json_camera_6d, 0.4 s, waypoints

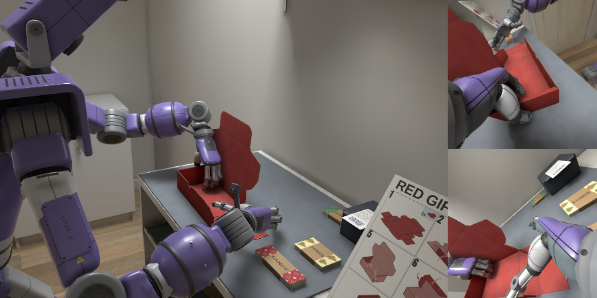R 51 148 1016, -34 -10 93, 92 17 36, 96, tips 14 -36 107, 22 130 107, 4 131 108, -12 131 104. L -72 105 1258, -20 92 34, -54 -39 75, 42, tips 15 -17 124, 21 -76 126, 4 -73 124, -12 -74 121. Base. Camera 1411, 2 -93 -37
{"right": {"position": [0.051, 0.148, 1.016], "rotation": [0.190, -0.981, -0.036, 0.920, 0.165, 0.356], "gripper": 0.096, "thumb": [0.014, -0.036, 0.107], "index": [0.022, 0.130, 0.107], "middle": [0.004, 0.131, 0.108], "ring": [-0.012, 0.131, 0.104]}, "left": {"position": [-0.072, 0.105, 1.258], "rotation": [-0.819, 0.031, -0.573, -0.538, -0.391, 0.747], "gripper": 0.042, "thumb": [0.015, -0.017, 0.124], "index": [0.021, -0.076, 0.126], "middle": [0.004, -0.073, 0.124], "ring": [-0.012, -0.074, 0.121]}, "base": [0.000, 0.000, 0.000]}

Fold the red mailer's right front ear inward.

{"right": {"position": [0.056, 0.151, 0.983], "rotation": [0.182, -0.982, -0.043, 0.921, 0.155, 0.358], "gripper": 0.096, "thumb": [0.015, -0.037, 0.107], "index": [0.021, 0.130, 0.107], "middle": [0.004, 0.130, 0.108], "ring": [-0.012, 0.131, 0.104]}, "left": {"position": [-0.073, 0.110, 1.261], "rotation": [-0.815, 0.025, -0.578, -0.538, -0.401, 0.741], "gripper": 0.043, "thumb": [0.014, -0.019, 0.125], "index": [0.021, -0.075, 0.126], "middle": [0.003, -0.080, 0.128], "ring": [-0.014, -0.078, 0.122]}, "base": [0.000, 0.000, 0.000]}
